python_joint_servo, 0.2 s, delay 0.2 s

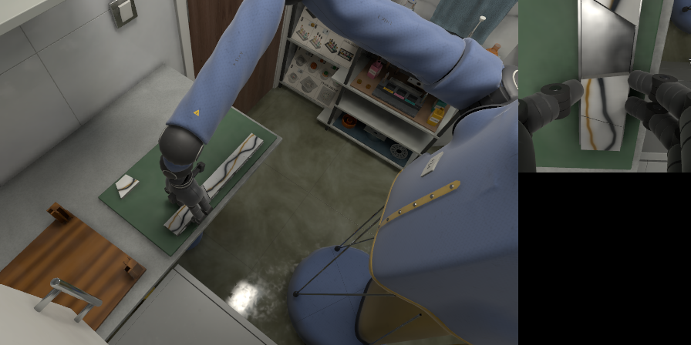R joints 107 -2 -117 95 -62 15 16, 686 198 36, -1 -1 -100, -98 18 1, 44, tips 0 -34 176, 15 33 178, -15 33 178. Torso joints 723. Base. Camera 388 507 985, 15 -47 -87, -90 -44 8
arm.servo_j([1.872, -0.032, -2.034, 1.650, -1.085, 0.270, 0.288])
arm.gripper.move(0.044)
arm.move_thumb(0.000, -0.034, 0.176)
arm.move_index(0.015, 0.033, 0.178)
arm.move_middle(-0.015, 0.033, 0.178)
torso.move(0.723)
base.move(0.000, 0.000, 0.000)

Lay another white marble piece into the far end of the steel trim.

arm.servo_j([1.870, -0.033, -2.034, 1.646, -1.085, 0.270, 0.285])
arm.gripper.move(0.048)
arm.move_thumb(0.000, -0.036, 0.176)
arm.move_index(0.015, 0.036, 0.178)
arm.move_middle(-0.015, 0.035, 0.178)
